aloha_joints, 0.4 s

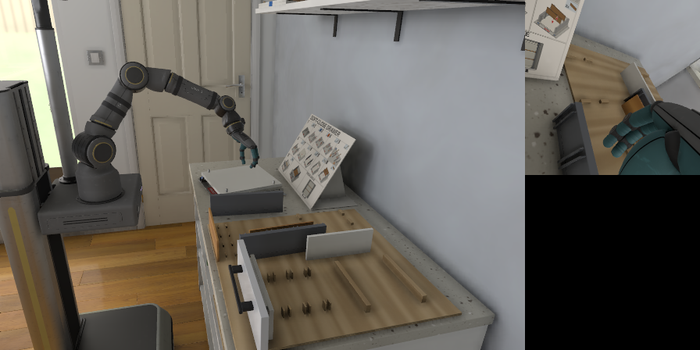R joints -38 31 -34 90 -22 49 78, 560 7 172, 0 0 -100, 56 -83 0, 33, tips 13 17 104, 18 63 105, 4 62 105. Torso joints 494. Base. Camera 303 -1212 627, 23 90 -37, 97 -24 2
[-0.658, 0.540, -0.599, 1.578, -0.385, 0.859, 1.363, 0.41, 0.013, 0.017, 0.104, 0.018, 0.063, 0.105, 0.004, 0.062, 0.105, 0.494, 0.000, 0.000, 0.000]

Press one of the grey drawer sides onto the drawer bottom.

[-0.654, 0.621, -0.629, 1.559, -0.348, 0.912, 1.504, 0.29, 0.014, 0.028, 0.102, 0.018, 0.056, 0.104, 0.004, 0.058, 0.104, 0.494, 0.000, 0.000, 0.000]
